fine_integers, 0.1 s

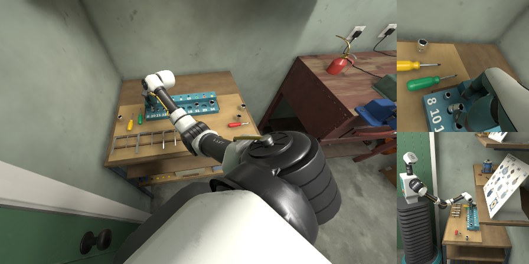R 639 -251 76, -3 14 -99, 98 19 0, 4, tips 15 33 124, 16 58 126, 6 46 63, -10 43 56, -22 41 51. Base. Head -43 55. Camera 46 -52 658, 42 -38 -82, -68 -74 0
63879,-25130,7626,-19230,-23399,-1360,377,1501,3319,12418,1571,5842,12569,639,4550,6316,-1009,4319,5601,-2178,4132,5125,0,0,0,-7451,9662

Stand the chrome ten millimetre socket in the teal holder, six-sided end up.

63780,-25238,7401,-19294,-23392,-1386,0,1589,4208,12145,1691,5035,12326,634,4546,6297,-1022,4348,5577,-2137,4132,5126,14,14,2,-7435,9641
